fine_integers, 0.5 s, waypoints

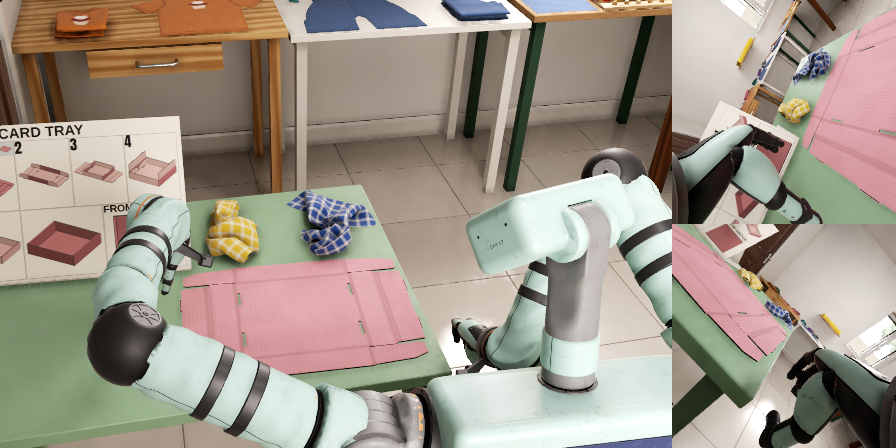R 425 1 20, 28 3 -96, 96 9 28, 30, tips 13 10 91, 13 68 91, 5 37 63. L 558 477 155, 10 18 -98, -96 26 -5, 81, tips 13 10 103, 18 -88 105, 3 -90 105. Base. Camera -501 397 972, 81 -15 -57, -16 -99 3
42503,138,2011,19722,21738,3102,2965,1269,1015,9068,1295,6806,9088,515,3675,6257,55755,47743,15494,-17997,23331,1200,8060,1280,1039,10325,1754,-8811,10457,332,-8978,10509,0,0,0

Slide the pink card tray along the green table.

42513,117,1976,19730,21737,3108,2961,1241,1030,9070,1272,6819,9088,516,3676,6268,55413,52471,11016,-21646,21621,60,8060,1298,1042,10325,1755,-8959,10440,334,-8906,10540,2,-15,-2
